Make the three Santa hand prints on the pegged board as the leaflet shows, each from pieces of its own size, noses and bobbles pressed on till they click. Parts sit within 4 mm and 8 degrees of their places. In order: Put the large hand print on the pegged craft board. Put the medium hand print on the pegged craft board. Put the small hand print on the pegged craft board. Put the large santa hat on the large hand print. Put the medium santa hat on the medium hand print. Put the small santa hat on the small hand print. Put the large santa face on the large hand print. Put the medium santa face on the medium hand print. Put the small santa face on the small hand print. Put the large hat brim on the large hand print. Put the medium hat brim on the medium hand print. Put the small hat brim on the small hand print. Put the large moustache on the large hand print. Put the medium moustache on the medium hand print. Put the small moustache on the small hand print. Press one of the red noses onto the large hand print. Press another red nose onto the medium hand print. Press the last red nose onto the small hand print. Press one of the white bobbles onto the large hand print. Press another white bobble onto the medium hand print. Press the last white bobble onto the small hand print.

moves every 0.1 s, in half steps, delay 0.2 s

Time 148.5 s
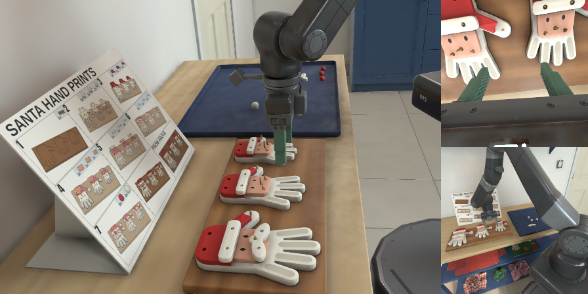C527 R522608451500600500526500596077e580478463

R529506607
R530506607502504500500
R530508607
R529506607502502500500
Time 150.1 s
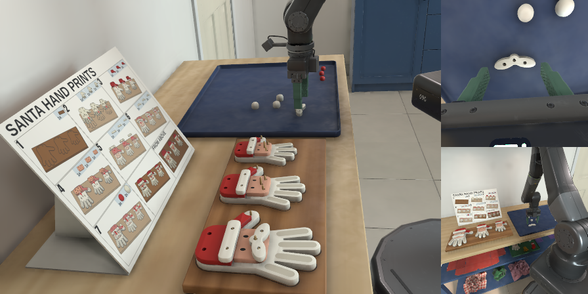C527 R543617532500600499534501594077e575475510

hold
hold
R504498496
hold
hold
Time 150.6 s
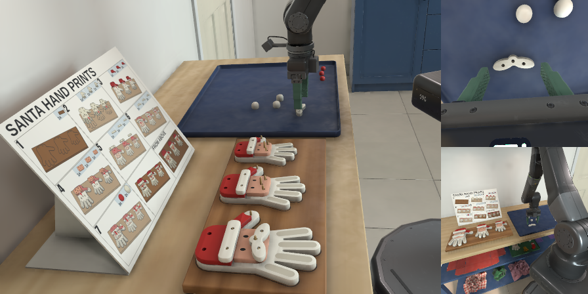C527 R543617532500600500534500594077e575475510

hold
R502512498
R502524498
R502528500
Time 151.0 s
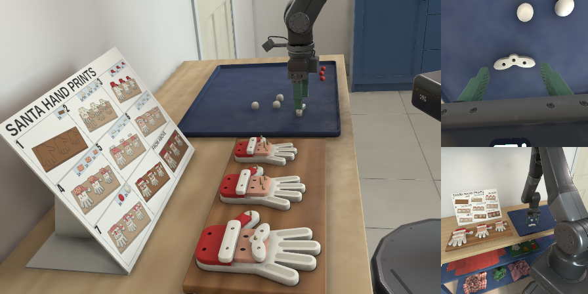C527 R543618532500600500534500594077e575475510

R502524500
R502514500
hold
hold
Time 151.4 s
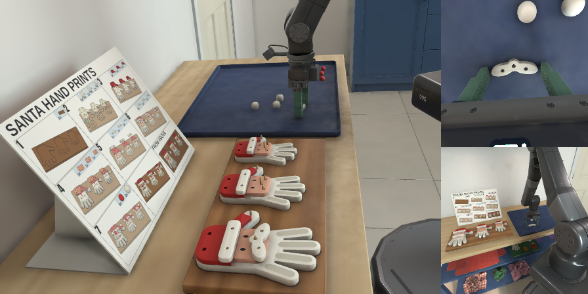C527 R544624532500600500534500594077e571479510

R502500500500500500496
hold
R502498498
hold
hold
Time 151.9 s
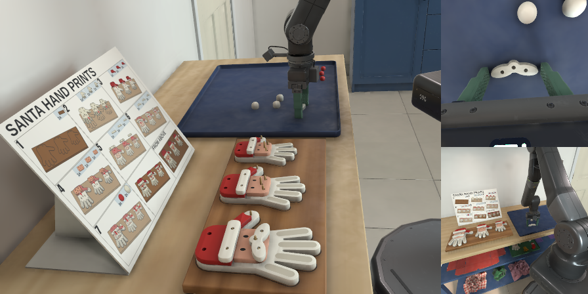C527 R543624532500600500534500594077e571479511

R502498500500500500496
hold
R502500500500500500496
hold
